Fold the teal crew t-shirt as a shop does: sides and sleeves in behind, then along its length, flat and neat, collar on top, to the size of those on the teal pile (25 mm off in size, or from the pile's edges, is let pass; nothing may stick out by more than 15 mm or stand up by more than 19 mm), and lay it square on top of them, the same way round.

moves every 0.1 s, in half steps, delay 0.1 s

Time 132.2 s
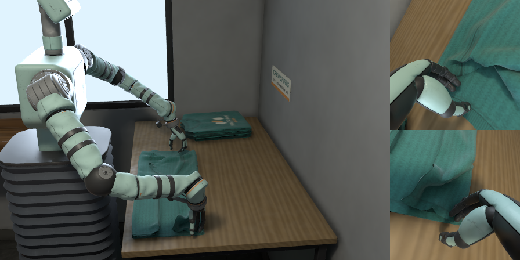C523 R501713530487595472540531586031t513517604i518560606m503561605e435643494 L478711689473596507407473524030t513482605i518439605m503439605e407627715

Ri500501499 L494496524
L495492522
L497484518
L501478512
Rm500501500 L506478506
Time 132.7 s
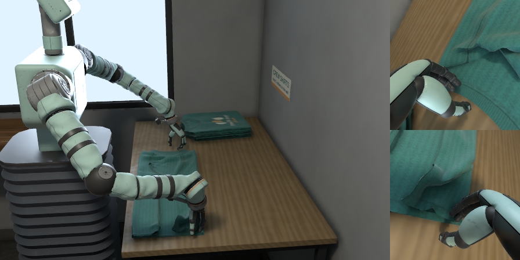C523 R501713530487595472540531586031t513517604i518561605m503561605e435643494 L477709695473596507407473524030t513482605i518439605m503439605e406624717

L508482503
Ri500501501m501501501 L510484499
L514484497
L516486495
L516488493
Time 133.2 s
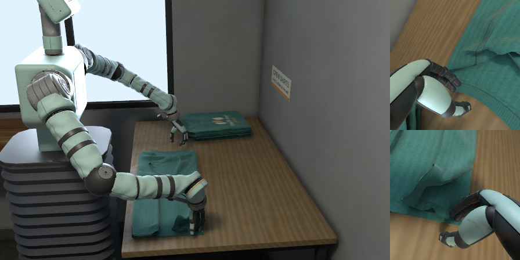C523 R501713530487595472540531586031t513517604i518561605m504561605e435643494 L480705696473596507407473524030t513482605i518439605m503439605e408623717

L517490491
L517492491
L517492489
L515492489
L508494495
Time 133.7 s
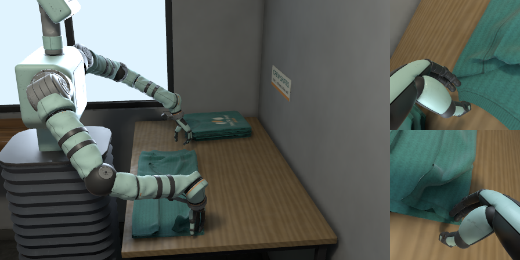C523 R501713530487595472540531586031t513517604i518561605m504561606e435643494 L485703693473596507407473524030t513482605i518439605m503439605e412623715

Rm499501500
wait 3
Rm500501500 L498498498
hold
L498496498
Ri500501500 L498496498
Ri500501500
Ri500500499
Ri500499500 L498498498
Ri500500501 L501500492
